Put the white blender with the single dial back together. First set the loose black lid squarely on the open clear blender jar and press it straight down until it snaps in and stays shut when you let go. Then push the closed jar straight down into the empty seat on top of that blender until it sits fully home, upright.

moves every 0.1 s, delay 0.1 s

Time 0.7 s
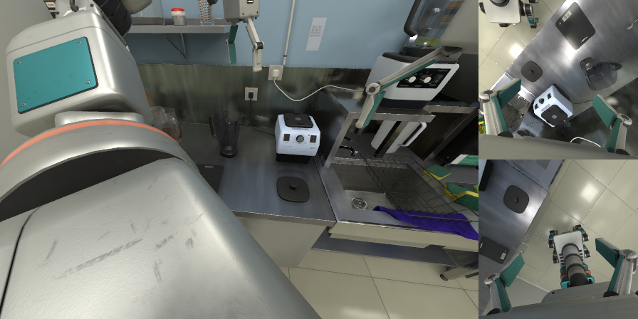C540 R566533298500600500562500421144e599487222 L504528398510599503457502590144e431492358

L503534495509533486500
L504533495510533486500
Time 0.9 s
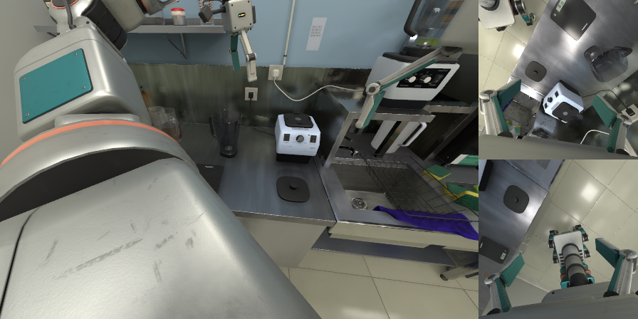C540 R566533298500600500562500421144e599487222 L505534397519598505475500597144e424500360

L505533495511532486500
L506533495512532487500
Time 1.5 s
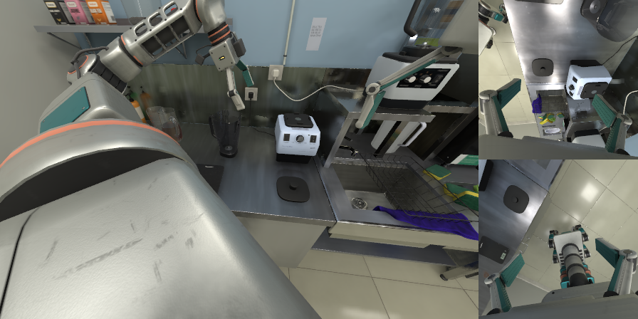C540 R566533298500600500562500421144e599487222 L508551394546588508532475592144e408533364

L511533494517530489460
L512532494518530489460e493555494
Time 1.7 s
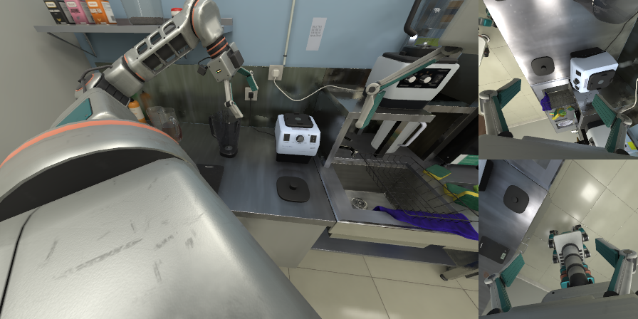C540 R566533298500600500562500421144e599487222 L509556394551586507542468585144e407538364

L513532494519530490500e492552491
L513532494520530490460e493545489
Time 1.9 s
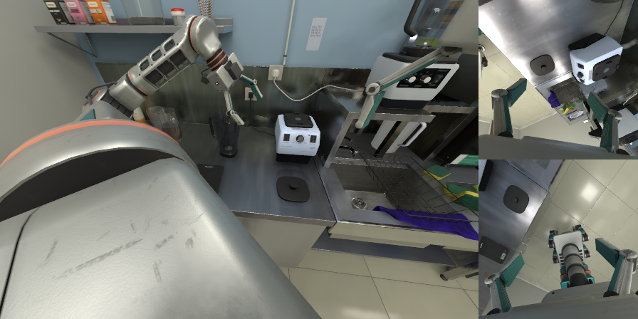C540 R566534298500600500562500421144e599487222 L511561393558581507554456572114e406548363

L514533493520529491468e495542489
L515532493520529491500
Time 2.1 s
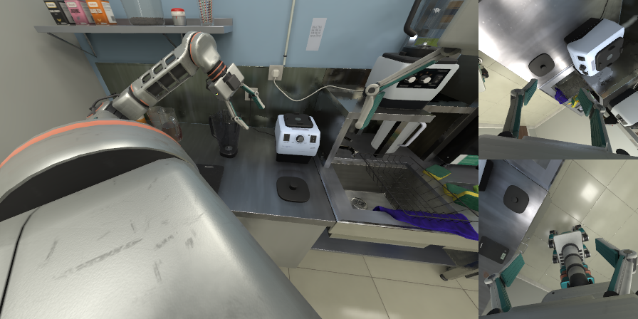C540 R566534298500600500562500421144e599487222 L514567392563577505562445556078e405556361

L517532493521529492500
L518532493522529492500
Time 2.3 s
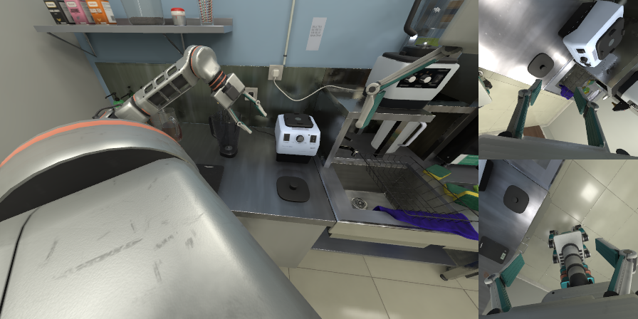C540 R566533298500600500562500421144e599486222 L516572391568574503567437538072e404562359

L519532493523528492500
L519532493523528493500
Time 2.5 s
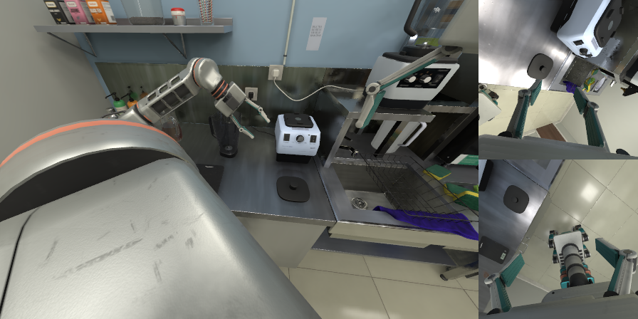C540 R566533298500600500562500421144e599486222 L519577389571570500569430518072e403566358

L520532493523528493500
L521532493523528494500
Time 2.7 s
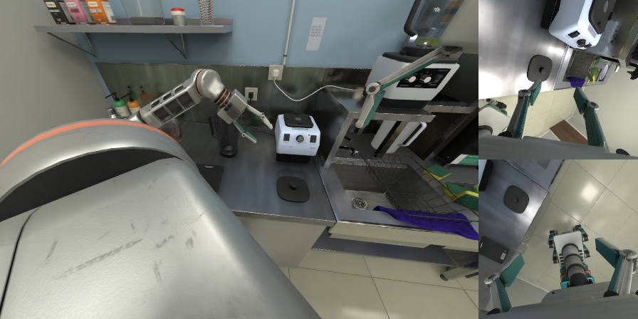C540 R566533298500600500562500421144e599486222 L523582388574567498567426497072e404570357

L523532493524528494500
L524532493524527495500
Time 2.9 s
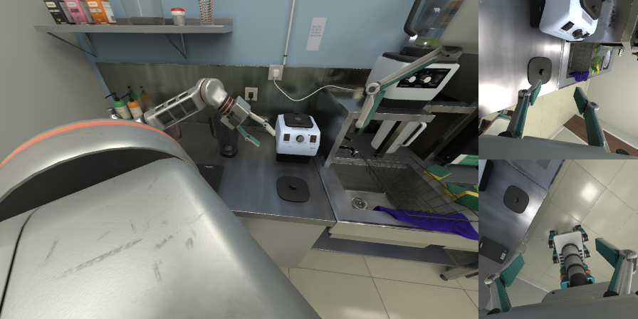C540 R566533298500600500562500421144e599486222 L526588387575565494563426477072e404572357

L524532493524527496500
L524531493524527497500
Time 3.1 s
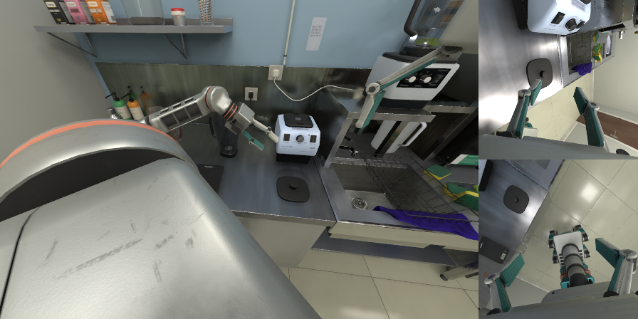C540 R566533298500600500562500421144e599486222 L530593386576564491555429457072e405572358

L525531492524528497500
L526531492524528498500e525510512
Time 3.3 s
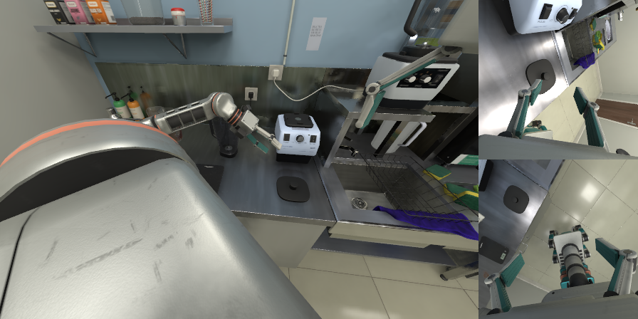C540 R566533298500600500562500421144e599486222 L534599384575564488546435439072e407571359

L527531493524528499500
L528530493524529499500
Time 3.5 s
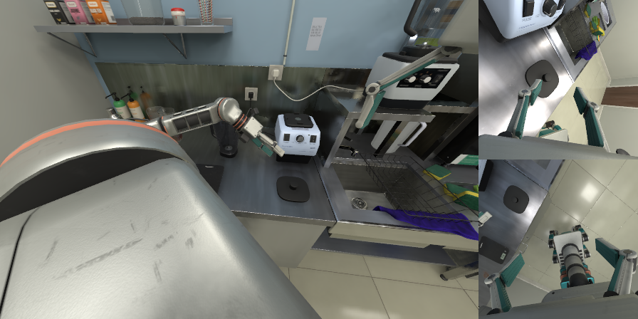C540 R566533298500600500562500421144e599487222 L539604383574565485534444424072e411571362

L528530493524529500500
L528529492523529501500
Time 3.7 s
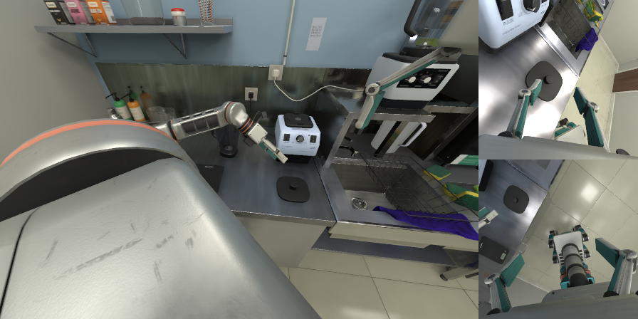C540 R566534298500600500562500421144e599487222 L544610382571568481516458411072e420577364

L529529492523529502500
L529528492523529503500
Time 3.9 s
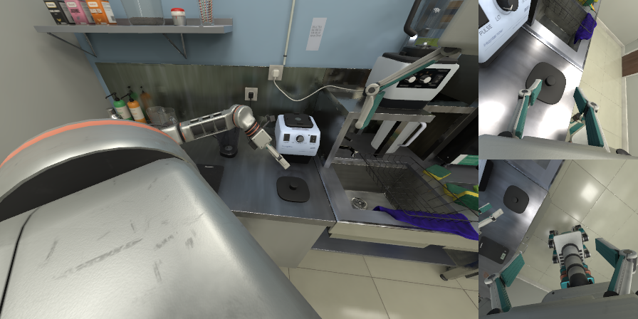C540 R566534298500600500562500421144e599487222 L549615380567571478501470405072e427580366

L529527493522529504500
L528526493521529505500
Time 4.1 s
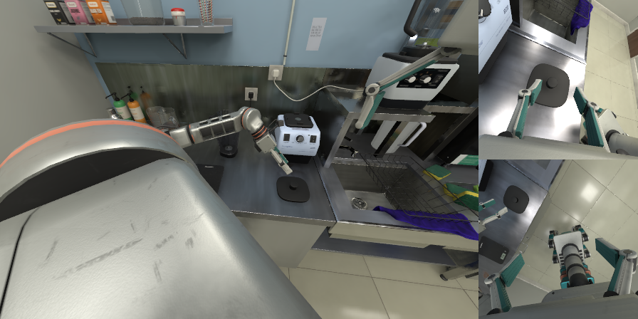C540 R566534298500600500562500421144e599487222 L553619379563574477489480403072e431581367

L525523494518525505500
L520518495515520504500
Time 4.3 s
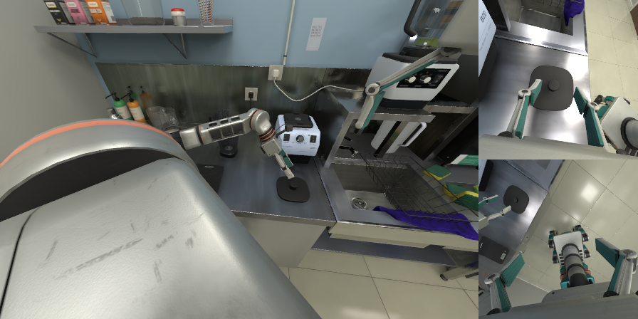C540 R566534298500600500562500421144e599487222 L558623378557579476473491404072e438582369

L513512497510513503500
hold
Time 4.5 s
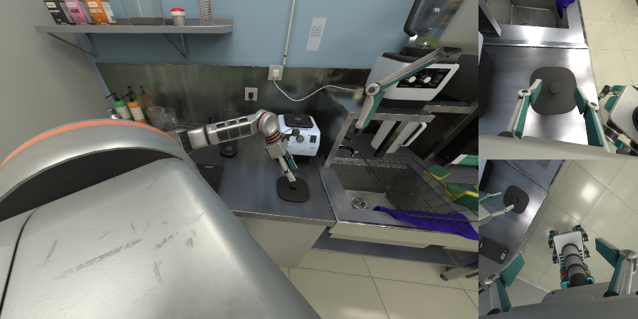C540 R566534298500600500562500421144e599487222 L561626377552582477462498407072e445582370

L502502500502503501500
hold
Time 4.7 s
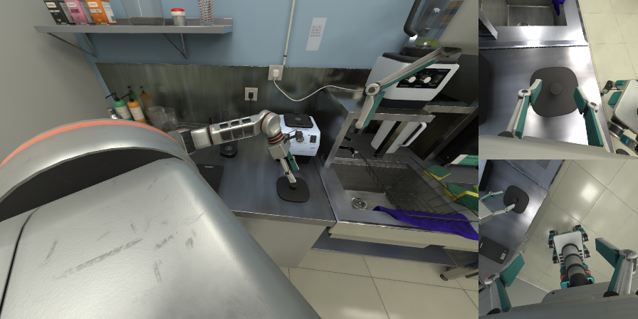C540 R566534298500600500562500421144e599487222 L562627377551583477459500409072e448582370

L500500500
hold
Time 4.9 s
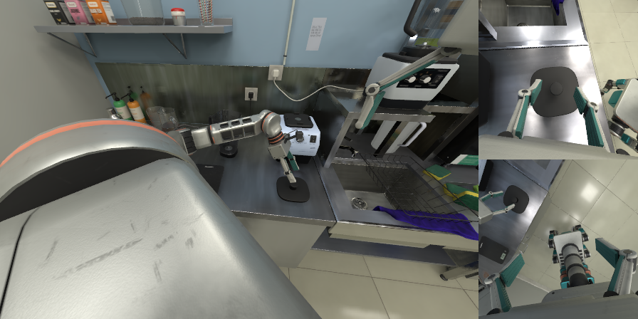C540 R566534298500600500562500421144e599487222 L562627377550583477458500409072e448582370

L501503499
L503512499
L505523498
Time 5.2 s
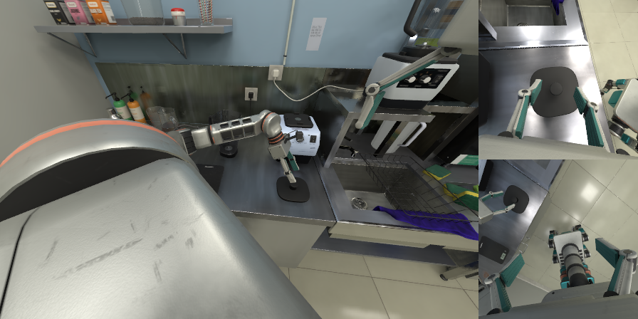C540 R566534298500600500562500421144e599487222 L562628377550583477458500409072e448582370

L508535497
L508541497
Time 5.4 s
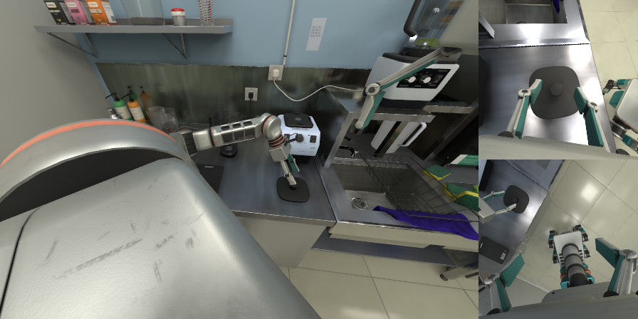C540 R566534298500600500562500421144e599487222 L563632377550583477458500409072e449583370

L507538498
L504529498
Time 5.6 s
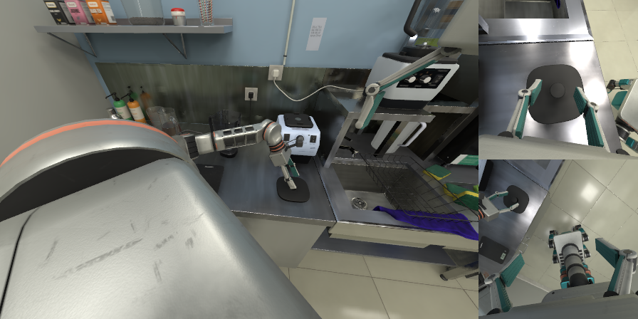C540 R566534298500600500562500421144e599487222 L564639376550583476458500409072e450586369

L502516500
hold
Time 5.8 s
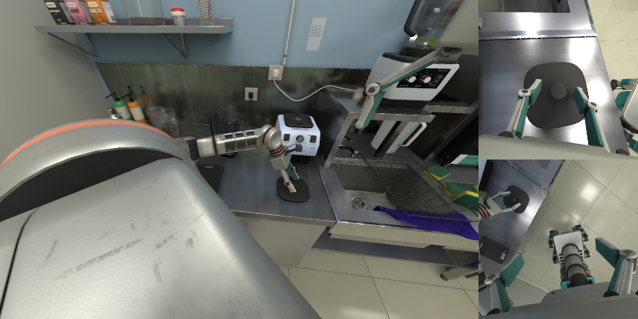C540 R566534298500600500562500421144e599487222 L565643376550583476458500409072e451588367

hold
L499500500500500500460
